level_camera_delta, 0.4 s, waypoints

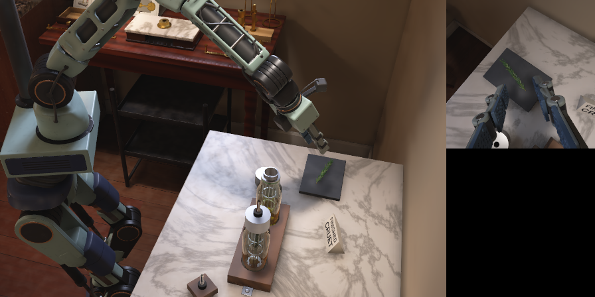R 237 841 998, 46 85 24, 56 -7 -82, 40. Base. Camera 1869, 0 66 76, 100 -1 0

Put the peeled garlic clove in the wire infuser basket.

R560577562492453518500 B500500500
